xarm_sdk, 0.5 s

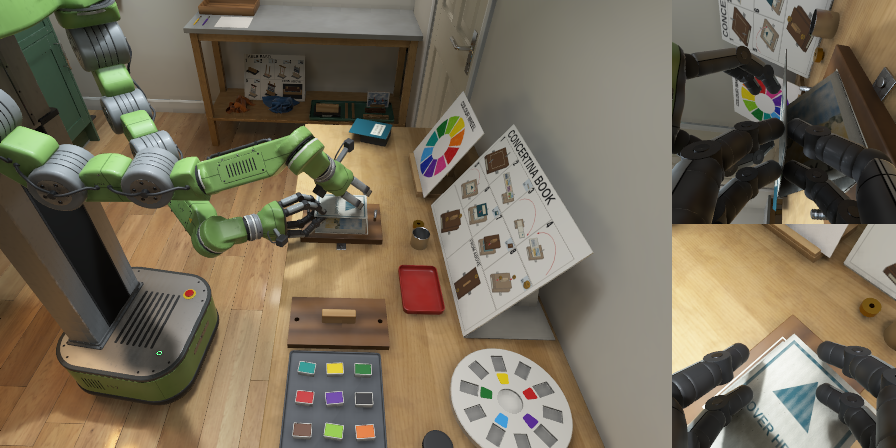R 752 35 914, 37 53 -76, 82 -57 1, 50, tips 18 -33 147, 18 33 146, -18 33 147, -18 -33 147. L 679 -20 887, 82 57 -7, 2 -14 -99, 0, tips 18 9 146, 18 -8 146, -18 -9 146, -18 7 146. Base. Camera 817 -756 1539, -9 73 -68, 99 15 3
right.set_servo_cartesian([752.4, 35.5, 914.2, 179.6, -40.3, 55.7])
right.set_gripper_position(334)
right.move_thumb(18.4, -33.0, 146.5)
right.move_index(18.4, 32.6, 146.3)
right.move_middle(-18.4, 33.0, 146.7)
right.move_ring(-18.4, -33.2, 146.6)
left.set_servo_cartesian([678.7, -19.8, 886.8, -93.8, -7.1, -54.6])
left.set_gripper_position(3)
left.move_thumb(18.4, 8.6, 145.7)
left.move_index(18.4, -7.8, 146.2)
left.move_middle(-18.4, -9.3, 146.3)
left.move_ring(-18.4, 7.0, 146.5)
base.move(0.0, 0.0, 0.0)

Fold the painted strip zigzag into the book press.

right.set_servo_cartesian([752.5, 35.6, 914.1, 179.7, -40.3, 55.7])
right.set_gripper_position(337)
right.move_thumb(18.4, -33.2, 146.6)
right.move_index(18.4, 33.1, 146.4)
right.move_middle(-18.4, 32.6, 146.6)
right.move_ring(-18.4, -33.1, 146.7)
left.set_servo_cartesian([678.7, -19.7, 886.8, -93.7, -7.0, -54.6])
left.set_gripper_position(112)
left.move_thumb(18.4, 16.8, 145.9)
left.move_index(18.4, -16.3, 146.1)
left.move_middle(-18.4, -17.2, 146.4)
left.move_ring(-18.4, 16.5, 146.5)
base.move(0.0, 0.1, 0.0)
